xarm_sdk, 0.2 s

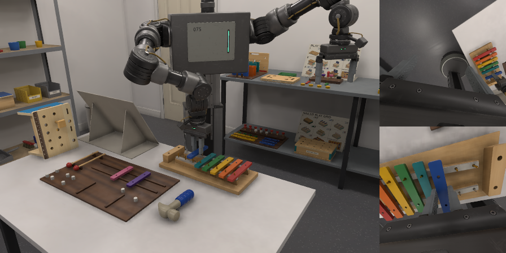R 363 -106 90, 0 0 -100, -70 -72 0, 23. L 537 353 401, 0 0 -100, 0 -100 0, 110. Base. Camera 1507 -284 643, -93 12 -36, 14 99 -3
right.set_servo_cartesian([363.2, -106.0, 89.8, 180.0, 0.1, -44.3])
right.set_gripper_position(176)
left.set_servo_cartesian([536.5, 353.4, 400.8, 180.0, 0.0, 0.0])
left.set_gripper_position(850)
base.move(0.0, 0.0, 0.0)

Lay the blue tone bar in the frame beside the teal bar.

right.set_servo_cartesian([363.4, -105.9, 87.7, 180.0, 0.1, -44.3])
right.set_gripper_position(0)
left.set_servo_cartesian([536.5, 353.3, 400.8, 180.0, 0.0, 0.0])
